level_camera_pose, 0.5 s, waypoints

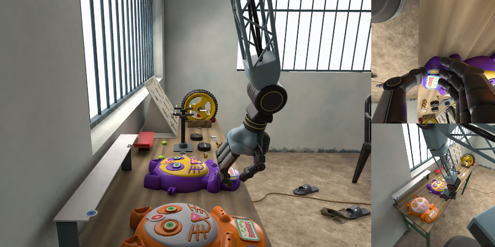R 155 362 775, -17 94 30, -98 -15 -11, 27, tips 0 -26 176, 30 24 178, 0 24 178, -30 24 178. Camera 1168, 0 25 97, 100 -1 0
R539590444483594530402485489027t500500500i500500500m500500500r500500500

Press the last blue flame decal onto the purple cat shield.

R538590444
